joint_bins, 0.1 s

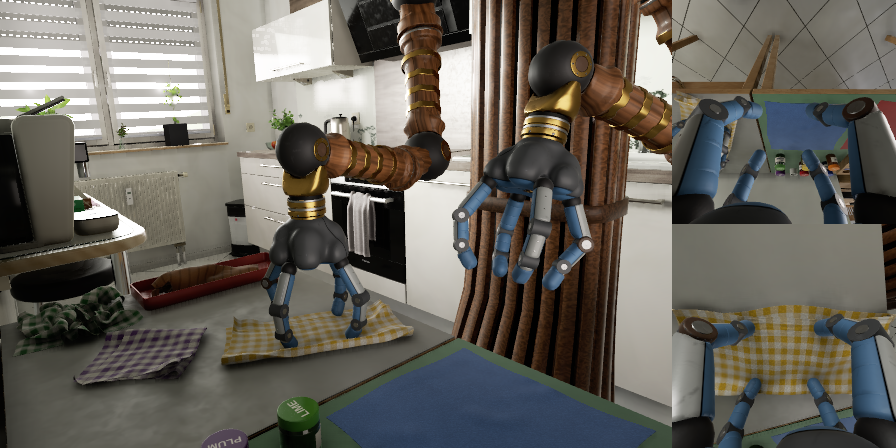R joints -55 24 40 85 -15 -102 -97, 626 36 779, 0 0 -100, -37 93 0, 116, tips 0 -68 179, 69 0 179, 0 68 179, -67 1 179. L joints -53 -31 43 141 14 -95 -23, 455 282 889, 37 -1 -93, -66 71 -26, 90, tips 0 55 179, 55 0 179, 0 -55 179, -55 0 178. Torso joints 433. Base. Camera 1007 630 1100, -58 -79 -22, -80 60 -5

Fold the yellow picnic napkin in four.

129 128 126 128 130 129 120 152 128 128 128 128 128 128 128 128 128 128 128 128 128 128 128 128 128 128 128 118 128 128 128 128 128 128 128 128 128 128 128 128 128 128 128 128
